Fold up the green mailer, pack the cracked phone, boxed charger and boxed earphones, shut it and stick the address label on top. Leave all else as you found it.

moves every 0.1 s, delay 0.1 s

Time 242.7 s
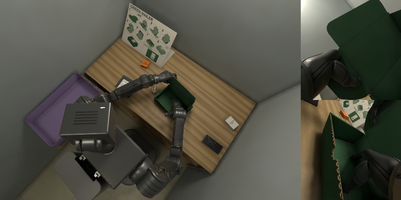C572 R548800334501600502501498600080t513494602i520588604m505589605r492534556l482533550e539756236 L544766372564575518430566474045t517492605i520434606m505435605r492465554l482467549e432757330

hold
hold
Rt497501499
hold
Rt497501500
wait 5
R498509497498498500500 L497503506
R496514496496497501500 L492502513
R496515496t497500500 L486501520
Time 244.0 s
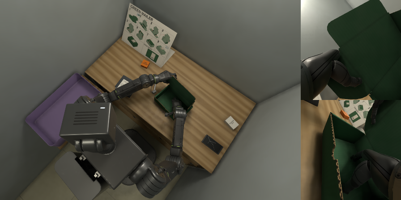C572 R548800334501600501500499600080t513495603i520588604m504590604r492534556l482533550e539756237 L543766373564575518430566474045t518492605i520434606m505435605r492465554l482467549e431757331

L482499526r500501500
R498515497498499501500t498499500m502497502 L477498531t493499500i500496500m500495500r500501501l500500501
Rm503497503 L473498535t491499500i500495500
Rt499499500m503497503 L470500534r500501501
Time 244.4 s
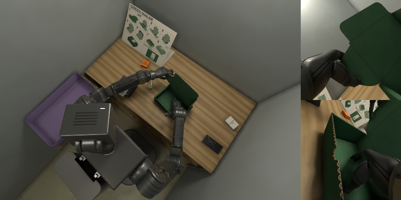C572 R547800334500600500500500600080t512495603i520588604m503590603r492534556l482533550e539756237 L535765382564575518430567474047t513491605i520431606m505431605r492466555l482467550e423751340

Rm504497503 L467500530500501500500t498500500m500498500
Rt500499500m504497503 L461500512501504502500t501500500
Rm504497503 L456501491502507504500
Rm505497504 L455501475503509505500
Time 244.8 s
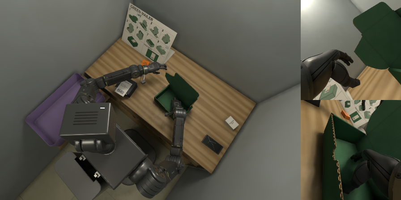C572 R547800334500600501500499600080t512494603i520588604m503589604r492534556l482533550e539756237 L522765387564575517428566477050t512492605i520430606m505429605r492467556l482467550e409740349

Rt501500500 L462501465503510505500
L483501458502507502500
Rm506497503 L505502454501502500500
L522502453501497498500
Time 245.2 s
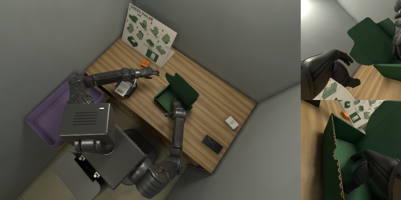C572 R547800334501600502500498600080t512495603i520588604m503589605r492534556l482533550e539756236 L514766374563577514425564486050t512492605i520430606m505429605r492467556l482467550e399740345

Rt502499500m507496502 L530502455501494497500
L533502460501493497500
L535501469500494497500
L535501488500496498500
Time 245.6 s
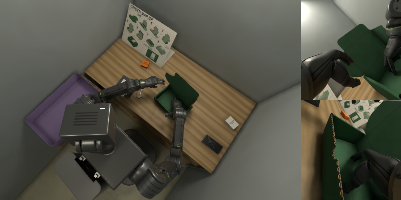C572 R548800334501600502500498600080t513495603i520588604m505590605r492534556l482533550e539756237 L525766360564574519428567481050t512492605i520430606m505429605r492467556l482467550e411757323

L536500507
Rm506495502 L536500521
L535500527e536497520
L534503529
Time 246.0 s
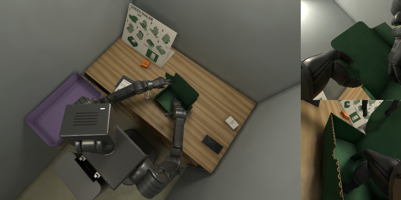C572 R548800334501600502500498600080t513495603i520588604m505589605r492534556l482533550e539756237 L537766364565574520429568480050t512492605i520430606m505429605r492467556l482467550e424759325

L532505529
Rm506495502 L529509527
L525512524
L522514521
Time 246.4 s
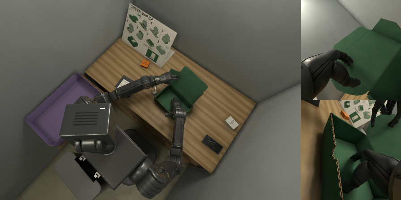C572 R548800334501600502500498600080t513495603i520588604m505589605r492534556l482533550e539756237 L547768372565574520429568480048t512492605i520430606m505432605r492467556l482467550e434756333

L518514518m500497501
Rm506494502 L507507511500501502500m500496501
L493498503499502504500m500495501
L477488496498505507500
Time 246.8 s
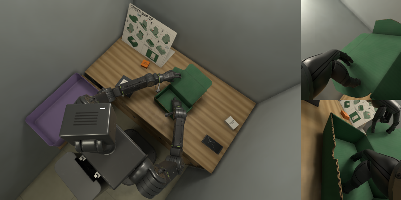C572 R548800334501600502500498600080t514495603i520588604m505589605r492534556l482533550e539756237 L551771376564575519428567481050t513492605i520430606m506429605r492467556l482467550e437753338

Rm506494503 L464482492497507510500
L455484495498510512500
L451490500498512514500
L449495505498514514500m499501500e454465534
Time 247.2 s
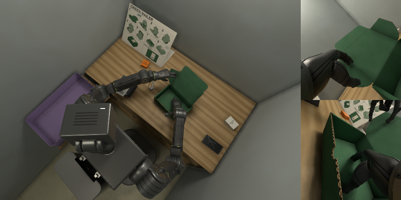C572 R548800334501600502500498600080t514495603i520588604m506589605r492534556l482533550e539756237 L537766374555582512419557487051t512492605i520430606m505427606r492467556l482467550e423748345

L450498510497514515500
L458502521498514516500m500502500
L469504532499513516500
L480504534499512514500
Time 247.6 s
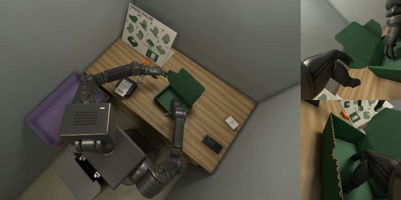C572 R548800334501600502500498600080t514495603i520588604m506589605r492534556l482533550e539756236 L522767380541591503409541500050t512492605i520430606m505429606r492467556l482467550e414736355

Rm505493502 L488503529499509510500
L493501518499506506500
hold
L499500503
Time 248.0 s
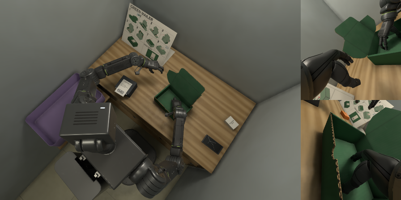C572 R548800334501600502500498600080t514494603i520588604m506589605r492534556l482533550e539756236 L518767388533594499406533508050t512492605i520430606m505429606r492467556l482467550e416733359

Rt499500500
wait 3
Rm505494503
L499500500
hold
hold
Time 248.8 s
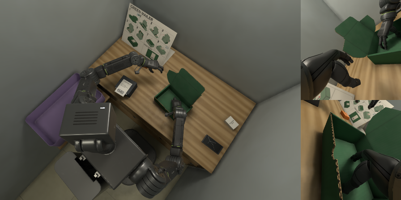C572 R548800334501600502500498600080t513494603i520588604m505589605r492534556l482533550e539756236 L518767388532595499406532508050t512492605i520430606m505429606r492467556l482467550e416732359

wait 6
Rt500501500
Rt500501500
Rt500501500
Rt500500501
Rt500499500
Rt500499500
Rt500500499 L502501500500500501500
L506501503500501504500
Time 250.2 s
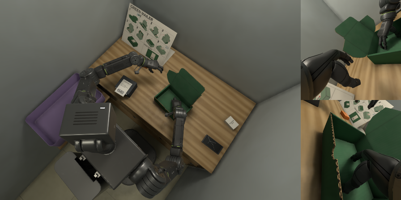C572 R548800334501600502500498600080t513494603i520588604m505589605r492534556l482533550e539756236 L518767388532595499406532508050t512492605i520430606m505429606r492467556l482467550e416732359

Rt501500500 L511502507500503506500
L519503512500504509500
Rm504493502 L525505515500505510500
L526505516
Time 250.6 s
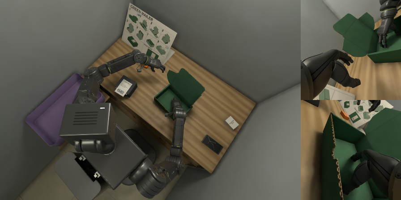C572 R548800334501600502500498600080t514494603i520588604m505589605r492534556l482533550e539756236 L523768391524597498404524512050t512492605i520430606m505429606r492467556l482467550e426731361

L523506512
L519504502
L515502492
L514500486
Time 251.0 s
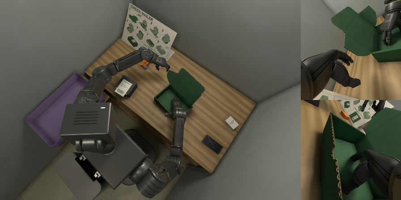C572 R548800334501600502500498600080t514494603i520588604m505589605r492534556l482533550e539756236 L530770393520598497403521513050t512492605i520430606m505429606r492467556l482467550e435731361

L511499484
L504499484500500499500
L495499485500499498500
L486498484499498496500
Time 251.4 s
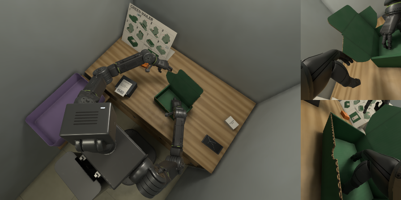C572 R548800334501600502500498600080t514494603i520588604m505589605r492534556l482533550e539756237 L531769387521598498403521513050t512492605i520430606m505429606r492467556l482467550e434732361

L482498482499498495500
L480498480499497494500
L480500478499497494500i500500499
Rm504494503 L482502476499497493500
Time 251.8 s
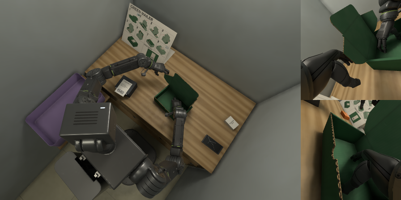C572 R548800334501600502500498600080t514494603i520588604m505589605r492534556l482533550e539756237 L525769381528596498404528509050t512492605i520430606m505429606r492467556l482467550e422734359

L485504476499496492500
L489505477499496491500i500499500
L493504481499497492500
L497502487
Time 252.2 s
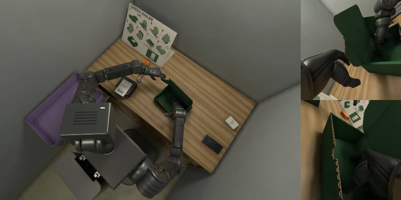C572 R548800334501600502500498600080t514494603i520588604m505589605r492534556l482533550e539756236 L521770373537593499407537504050t512492605i519429605m505429606r492467556l482467550e413736355

hold
L501501497500500499500
hold
hold
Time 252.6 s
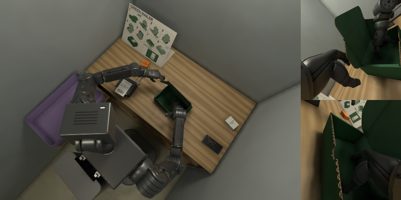C572 R548800334501600502500498600080t513494603i520588604m505589605r492534556l482533550e539756236 L521770372539592499408539503050t512492605i519430605m505429606r492467556l482467550e412737354

Li502499501
hold
hold
Rm505494503 Li502499500
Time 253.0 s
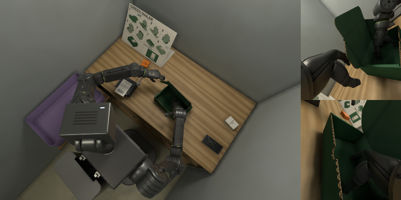C572 R548800334501600502500498600080t513494603i520588604m505589605r492534556l482533550e539756236 L521770371539592499408539503050t512492605i519430606m505429606r492467556l482467550e412737354

Li503498500
hold
hold
Li502498499
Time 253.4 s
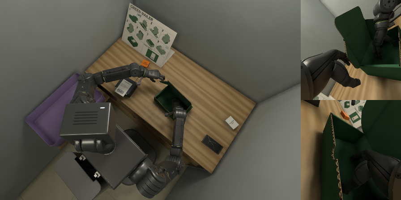C572 R548800334501600502500498600080t513494603i520588604m505589605r492534556l482533550e539756236 L521770371539592499408539503050t512492605i520430605m505429606r492467556l482467550e412737354

hold
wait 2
L499506500500500500500
L497511500500500499500i501498500
L496514498500500497500
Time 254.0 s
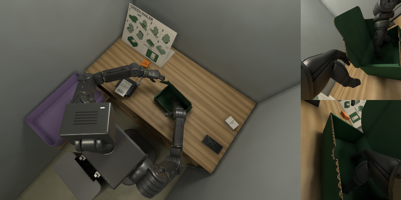C572 R548800334501600502500498600080t513494603i520588604m505589605r492534556l482533550e539756236 L520771371540592499408540503051t512492605i521428605m505429606r492467556l482467550e411737353

L498513495500500496500
L501509491500500495500e495503495
Rt502500500 L505504488499500494500i501502501
L508500486499501493500i502503501
